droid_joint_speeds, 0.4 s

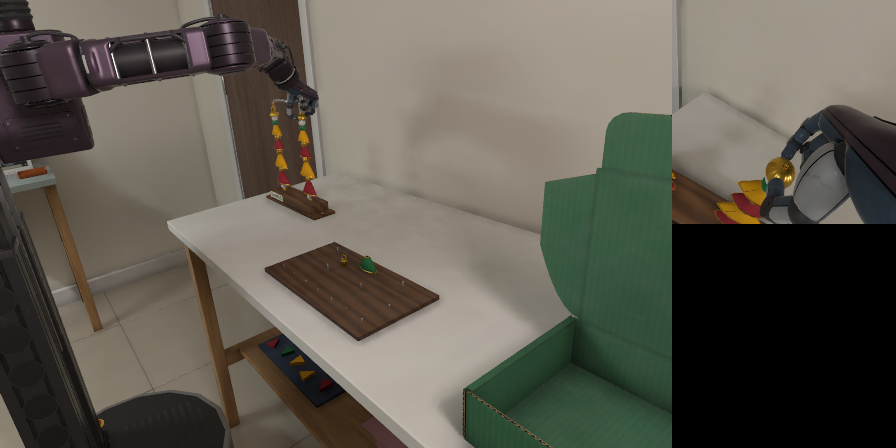R joints 93 21 -98 81 67 -53 69, 618 25 259, -2 26 -97, 100 9 0, 12, tips 14 22 92, 15 54 92, 5 38 53, -9 36 47, -18 35 43. Torso joints 711. Base. Camera 110 -1112 458, 42 83 -38, 87 -48 -9

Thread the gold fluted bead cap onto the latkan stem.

[-0.02, 0.00, 0.00, 0.00, -0.02, 0.01, 0.01, 1.00, 0.000, 0.000, 0.000, 0.000, 0.000, 0.000, 0.000, 0.000, 0.000, 0.000, 0.000, 0.000, 0.000, 0.000, 0.000, 0.000, 0.000, 0.000, 0.000]
